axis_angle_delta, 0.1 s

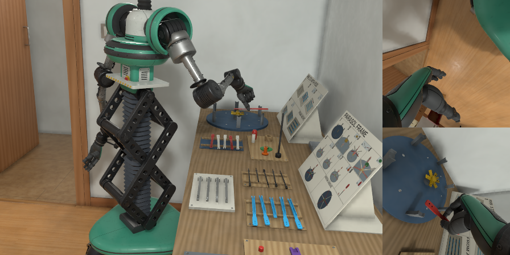R 497 -217 881, 28 -38 -88, 78 62 -2, 0, tips 15 36 124, 16 56 126, 7 45 63, -10 43 57, -22 41 51. L -163 356 489, -84 -16 -51, -37 -53 76, 96, tips 15 12 123, 21 -106 124, 4 -106 125, -13 -107 122, -28 -104 102. Base. Camera -861 -1580 1426, 56 76 -33, 81 -58 4

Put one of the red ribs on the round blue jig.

right position: 5.4 2.8 -0.5; rotation: 0.00 -0.07 1.00 15.5; thumb: 0.1 0.9 -0.3; index: 0.1 -0.9 -0.3; middle: 0.0 -0.1 0.0; ring: 0.0 0.0 0.0; little: 0.0 0.0 0.0
left thumb: 0.0 0.0 0.0
base: 0.0 0.0 0.0
